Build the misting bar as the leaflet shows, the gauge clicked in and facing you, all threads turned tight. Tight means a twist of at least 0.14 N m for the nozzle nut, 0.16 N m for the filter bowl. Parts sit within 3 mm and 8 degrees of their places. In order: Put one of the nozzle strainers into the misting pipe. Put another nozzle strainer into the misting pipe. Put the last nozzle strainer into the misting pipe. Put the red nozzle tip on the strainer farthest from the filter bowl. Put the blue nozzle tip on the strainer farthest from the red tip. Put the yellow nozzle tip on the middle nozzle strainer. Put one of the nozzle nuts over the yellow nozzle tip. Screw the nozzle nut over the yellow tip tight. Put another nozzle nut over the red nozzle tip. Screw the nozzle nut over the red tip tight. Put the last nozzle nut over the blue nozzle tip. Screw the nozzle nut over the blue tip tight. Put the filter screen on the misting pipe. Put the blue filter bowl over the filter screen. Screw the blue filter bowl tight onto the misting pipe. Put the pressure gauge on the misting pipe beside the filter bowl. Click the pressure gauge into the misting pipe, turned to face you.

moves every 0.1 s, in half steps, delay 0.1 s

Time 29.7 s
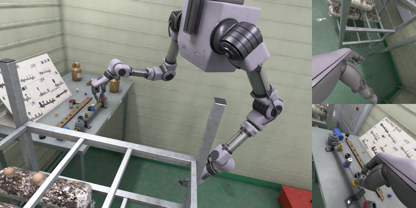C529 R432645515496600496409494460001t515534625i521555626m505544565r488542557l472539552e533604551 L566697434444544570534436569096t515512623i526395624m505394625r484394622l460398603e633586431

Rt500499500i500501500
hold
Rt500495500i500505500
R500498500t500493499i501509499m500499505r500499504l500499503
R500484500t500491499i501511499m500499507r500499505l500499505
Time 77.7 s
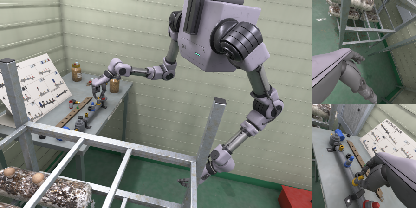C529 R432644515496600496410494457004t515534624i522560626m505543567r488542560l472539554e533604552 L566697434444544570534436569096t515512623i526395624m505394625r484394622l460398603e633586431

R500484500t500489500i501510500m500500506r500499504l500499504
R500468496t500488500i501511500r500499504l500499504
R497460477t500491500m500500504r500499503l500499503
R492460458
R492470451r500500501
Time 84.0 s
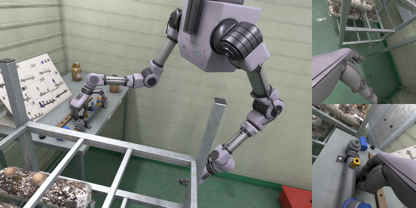C529 R416662483500600500443500418024t515527624i522564626m505565626r489540566l473538560e506605518 L566697434444544570534436569096t515512623i526395624m505394625r484394622l460398603e633586431

Rt501513497i500494498r500500497
R500492500r500500497l500500498
R500478500r500500497l500500498
R500454500r500500497l500500498
R500430500r500500497l500500498
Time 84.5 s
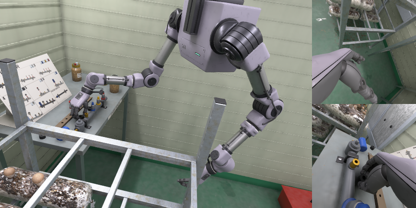C529 R416660483500600500443500418021t515529624i522564625m505565625r489540561l473538556e507605518 L566697434444544570534436569096t515512623i526395624m505394625r484394622l460398603e633586431

R507418514500504500500
R519414538501512498500r500501497l500501498
R532422563501520498500
R543438580500524500500
R550454590500528500500r500501499l500501498
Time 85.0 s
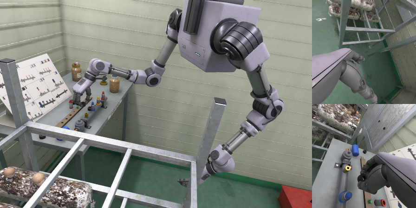C529 R419640490500600500437500422021t515529624i522564625m505565625r488541557l473538553e511606526 L566697434444544570534436569096t515512623i526395624m505394625r484394622l460398603e633586431

R551460592501530498500
R546474584499526497500
R538496570498522499500r500501499l500501499
R527520546500514500500
R511532520500506500500
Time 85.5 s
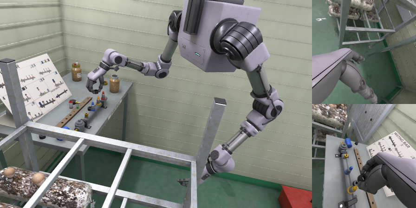C529 R431632512500600500420500439021t515529624i522564625m505565625r488542556l472540551e524602555 L566697435444544570535436568096t515512623i526395624m505394625r484394622l460398603e633586431

R500530504
hold
R500504500
R500500500
hold
hold
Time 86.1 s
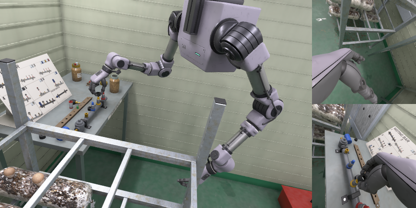C529 R433637514500600500419500441021t515529624i522564625m505565625r488543555l472540551e527601557 L566697434444544570534436569096t515512623i526395624m505394625r484394622l460398603e633586431

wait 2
R500502500
R500506500
R502510501
R502512501
R500512500
R500512500
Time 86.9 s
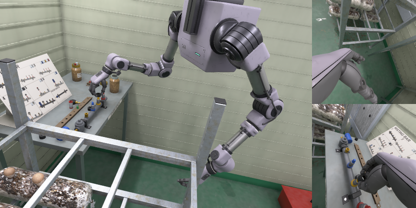C529 R433639514500600500419500442021t515529624i522564625m505565625r488543555l472540551e528602556 L566697434444544570534436569096t515512623i526395624m505394625r484394622l460398603e633586431

R500510500
R500512500
R501512498
R501510498
R500510500
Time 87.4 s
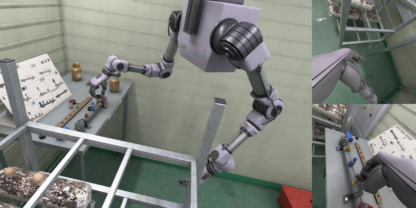C529 R433642514500600500419500441021t515529624i522564625m505565625r488543555l472540551e528602554 L566697434444544570534436569096t515512623i526395624m505394625r484394622l460398603e633586431

R499512502
R500512500
R500510500
R500510500
R502512501
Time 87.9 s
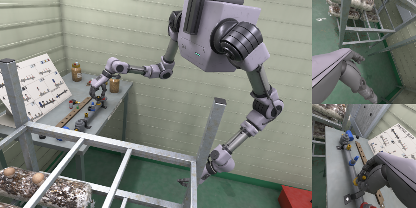C529 R433645514500600500419500441021t515529624i522564625m505564625r488543555l472540551e529603553 L566697434444544570534436569096t515512623i526395624m505394625r484394622l460398603e633586431

R502510501
R500500500
hold
hold
hold
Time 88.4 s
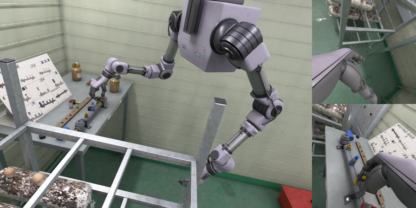C529 R433645514500600500419500441021t515529624i522564625m505564625r488543555l472540551e529603553 L566697434444544570534436569096t515512623i526395624m505394625r484394622l460398603e633586431

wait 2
R502502501t501511498m500495499
Rt500505499i500497499m500498499
Rt500499500i500501500m500500499
Rm500501500
Rt500499500i500501500
Rt500499500m500501500
Rt500498500i500502500m500502500
Rt500495500i501506500m500506500r500499502l500499501
Rt500493500i501509500m500508500r500499505l500499504
Ri501506500m500506500r500498507l501497505
Rm500502500r500498506l501498506
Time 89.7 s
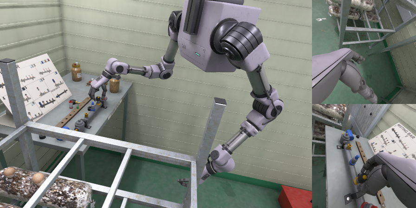C529 R433646514500600500419500441037t515522624i523573625m505573625r488542559l473539553e529603553 L566697434444544570534436569096t515512623i526395624m505394625r484394622l460398603e633586431

Rr500499505l500499505
Rr500500504
R496502498508500490500
R491508496515500478500l500500501
R486510492520500472500
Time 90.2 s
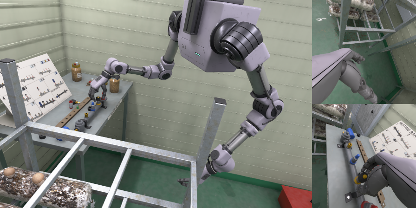C529 R433646514505600504419506442040t515520624i523574625m505574625r489540566l473538559e528604552 L566697435444544570534436569096t515512623i526395624m505394625r484394622l460398603e633586431

R488512493524500469500
R492508488518500477500
R497502481
R499500482
R496500483
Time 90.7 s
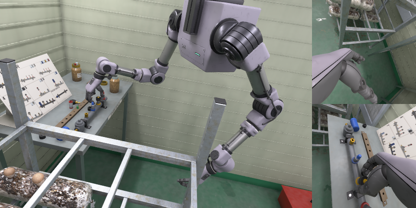C529 R432648512523596516422528444040t514519624i523574625m505574625r489540566l473538559e516606536 L566697435444544570534436569096t515512623i526395624m505394625r484394622l460398603e633586431

R490500483t501502500
R485500479
R479500483
R472498490t500508499
R469498502t498510499
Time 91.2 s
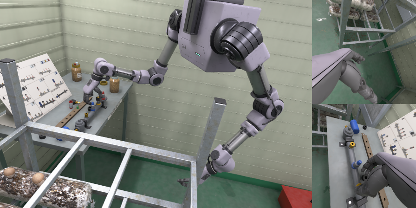C529 R429649507523596516422528444045t518514625i523574625m505574625r489540566l473538559e514607530 L566697434444544570534436569096t515512623i526395624m505394625r484394622l460398603e633586431

R471498514t495511499
R478498528t492508499
R490500535
R506502533t491495500
R519504527t493491501
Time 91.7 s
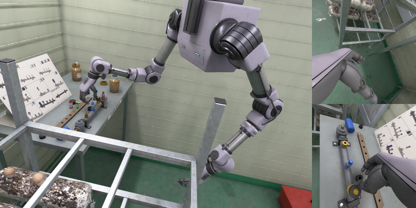C529 R424648511522596516422528444027t516532622i523574625m505574625r489540566l473538559e509605532 L566697434443544570534436569096t515512623i526395624m505394625r484394622l460398603e633586431

R527506518t496487502
R532506507t499485502
R531504493t503486502
R525504482t506491501
R513502475t507496501
